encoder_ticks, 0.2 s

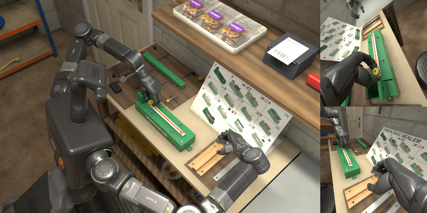R joints 107 65 -83 77 139 -79 -30, 522 -302 951, -28 44 -86, 64 75 17, 35, tips 15 22 124, 21 72 125, 4 72 125, -12 73 122, -28 74 109. L joints 124 52 -101 124 101 -53 7, 422 93 894, -1 3 -100, -42 91 3, 30, tips 15 -24 124, 24 -70 125, 7 -69 125, -10 -41 65, -22 -40 58. Torso joints 152. Base. Camera -15 -746 2000, 32 55 -77, 86 -51 0
3264,2791,1102,2923,3633,1154,1703,35,15,22,124,21,72,125,4,72,125,-12,73,122,-28,74,109,3462,2636,903,3457,3197,1443,2128,30,15,-24,124,24,-70,125,7,-69,125,-10,-41,65,-22,-40,58,152,0,0,2048

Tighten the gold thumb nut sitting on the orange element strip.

3265,2792,1102,2924,3633,1154,1704,35,15,22,124,21,72,125,4,72,125,-12,73,122,-27,74,109,3515,2617,866,3533,3005,1403,2538,31,15,-24,124,24,-70,125,7,-69,125,-10,-40,65,-21,-40,59,152,0,0,2048
